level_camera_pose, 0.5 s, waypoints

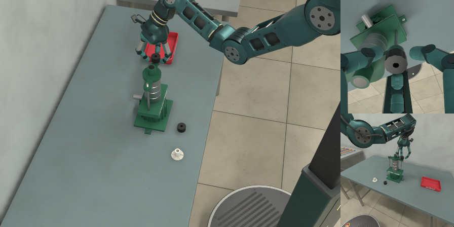R -51 1106 1104, 0 100 0, 94 0 35, 42, tips 0 -31 152, 25 14 152, -25 14 152. Base. Camera 1363, 0 79 61, 100 0 0
R487777526500600500594500535042t500500500i500500500m500500500 B500500500

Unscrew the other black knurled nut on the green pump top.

R487777526500600500599500485014t500508500i493496499m507496499
